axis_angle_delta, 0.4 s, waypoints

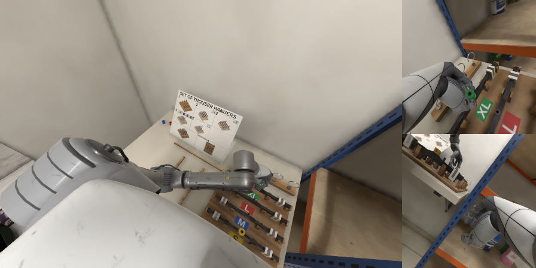R 98 -330 811, 49 5 -87, 87 7 50, 26, tips 15 30 134, 25 71 135, 6 72 136, -11 72 131. L 448 -71 937, -16 -17 -97, -83 56 4, 21, tips 15 -30 135, 26 -67 136, 7 -67 135, -11 -44 69. Base. Head 33 51. Camera 116 39 1593, 53 35 -78, 55 -84 0

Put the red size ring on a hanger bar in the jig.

right gripper: 2.6; thumb: 0.0 0.0 0.0
left position: 0.1 1.7 3.5; rotation: 0.22 -0.39 0.89 0.6; gripper: 4.0; thumb: -0.1 0.7 0.0; index: 0.0 -1.0 0.0; middle: 0.0 -1.1 0.0; ring: 0.0 0.0 0.2
base: 0.0 0.0 0.0
